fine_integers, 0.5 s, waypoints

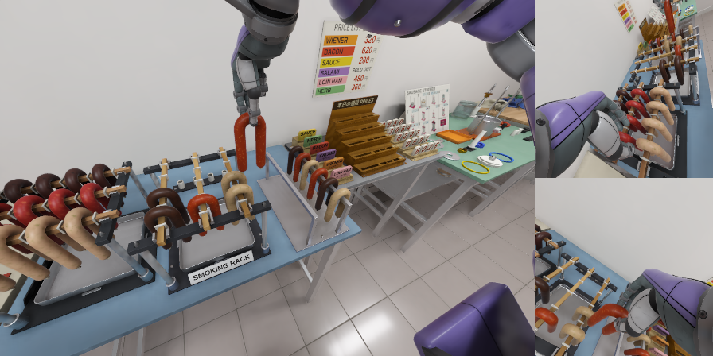R 491 -125 1185, -3 0 -100, 100 0 -3, 17, tips 15 29 124, 24 61 125, 7 62 126, -10 43 56. L 508 403 1118, 0 0 -100, -71 71 0, 30, tips 15 -24 125, 24 -69 125, 6 -69 125, -10 -40 66. Base. Camera 169 -32 1312, 71 -28 -64, -37 -93 0
49101,-12523,118531,-22054,-22048,377,1744,1539,2932,12404,2382,6148,12549,651,6205,12572,-998,4282,5571,50761,40338,111790,12024,-29000,-26,3001,1469,-2421,12464,2386,-6927,12520,634,-6916,12533,-995,-4005,6559,0,0,0

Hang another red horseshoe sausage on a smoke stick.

51210,-1541,118399,-21808,-22152,355,296,1631,4026,12114,2281,5607,12378,615,5583,12345,-996,4286,5562,50760,40383,111797,12025,-28998,-7,3004,1474,-2429,12464,2385,-6875,12526,630,-6885,12534,-993,-4004,6569,8,2,1
